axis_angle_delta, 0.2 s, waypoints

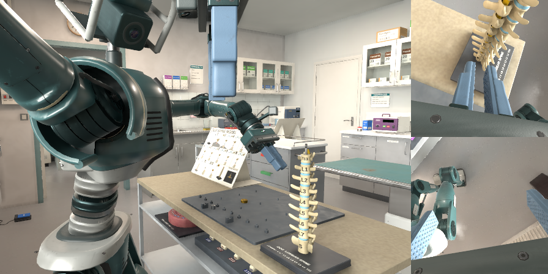R 257 -384 1255, 0 0 -100, 0 -100 0, 110. L 453 87 1074, 47 -53 -71, -75 -67 0, 13. Base. Camera 238 -698 1233, 1 99 -10, 100 -1 -1

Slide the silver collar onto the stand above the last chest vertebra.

right position: 0.0 0.0 0.0
left position: 0.0 0.1 0.0; rotation: -0.63 0.10 -0.77 0.6
base: 0.2 0.2 12.0
